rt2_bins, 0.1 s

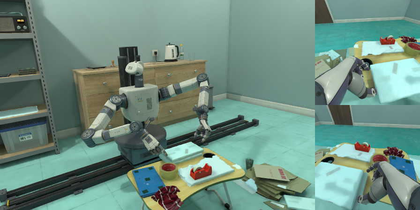R 549 -116 353, 1 57 -82, 99 -11 -7, 53, tips 15 0 125, 21 93 126, 6 44 75, -10 40 66, -22 40 59. L 556 188 353, -1 -58 -82, -100 -7 7, 36, tips 16 -6 124, 20 -79 128, 5 -35 75, -10 -33 67, -20 -34 61. Base. Camera 1568 -718 978, -83 48 -27, 51 86 -5

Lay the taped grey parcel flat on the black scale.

0 128 128 128 128 128 128 114 128 128 128 128 128 128 128 128 128 128 128 128 128 128 128 128 128 128 128 128 128 145 128 129 128 128 126 128 128 128 128 128 128 128 128 128 128 128 128 128
